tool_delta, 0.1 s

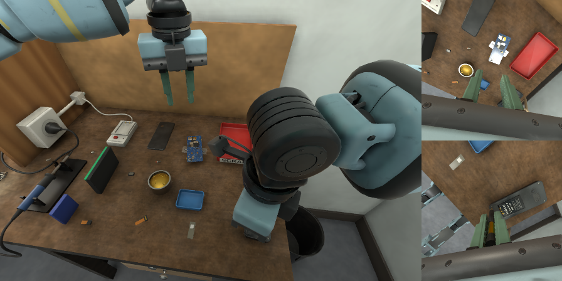R 73 332 132, -1 100 0, 48 0 88, 12. L -65 214 343, 0 100 0, 98 0 22, 32. Base. Head 8 45. Camera 409, 0 71 71, 100 0 0

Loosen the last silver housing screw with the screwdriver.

R499501494500500480488 L500500499500500500500
